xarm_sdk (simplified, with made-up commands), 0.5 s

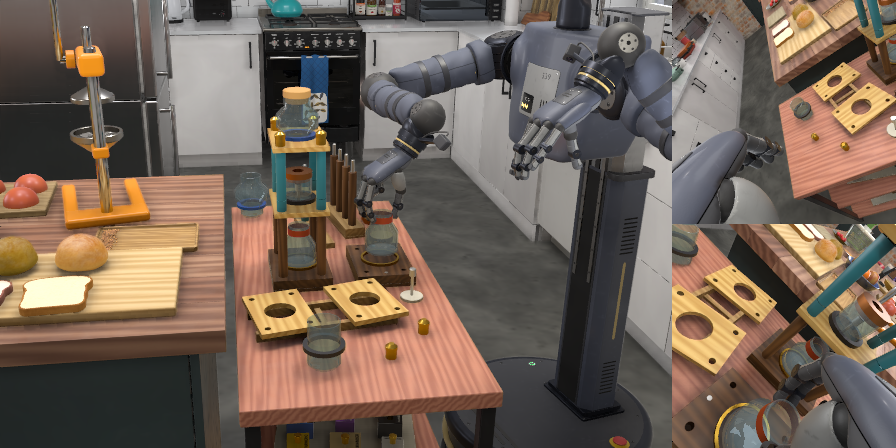R 514 61 129, 0 0 -100, 100 3 0, 37, tips 15 19 124, 23 70 125, 6 72 126, -10 43 56, -22 41 51. L 367 410 320, 0 0 -100, -100 0 0, 96, tips 15 12 123, 21 -106 124, 4 -106 125, -13 -107 122, -28 -104 102. Base. Camera 1113 1462 699, -31 -88 -36, -94 33 0
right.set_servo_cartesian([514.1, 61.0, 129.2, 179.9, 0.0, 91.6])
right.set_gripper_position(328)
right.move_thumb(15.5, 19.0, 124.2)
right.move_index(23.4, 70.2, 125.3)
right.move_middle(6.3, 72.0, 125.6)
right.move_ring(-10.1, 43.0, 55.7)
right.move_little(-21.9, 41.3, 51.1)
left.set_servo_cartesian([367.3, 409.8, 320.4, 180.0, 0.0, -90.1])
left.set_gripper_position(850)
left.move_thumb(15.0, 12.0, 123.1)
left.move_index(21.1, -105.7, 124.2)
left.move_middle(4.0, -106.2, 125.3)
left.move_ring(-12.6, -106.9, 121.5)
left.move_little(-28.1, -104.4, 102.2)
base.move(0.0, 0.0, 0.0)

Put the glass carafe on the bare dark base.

right.set_servo_cartesian([516.5, 63.4, 112.7, 180.7, 1.4, 91.6])
right.set_gripper_position(200)
right.move_thumb(16.6, 32.8, 122.3)
right.move_index(22.8, 63.3, 123.5)
right.move_middle(6.1, 64.2, 123.4)
right.move_ring(-10.2, 43.3, 55.5)
right.move_little(-21.4, 41.3, 51.1)
left.set_servo_cartesian([367.1, 409.7, 320.5, 180.0, 0.0, -90.1])
base.move(0.2, 0.0, 0.0)
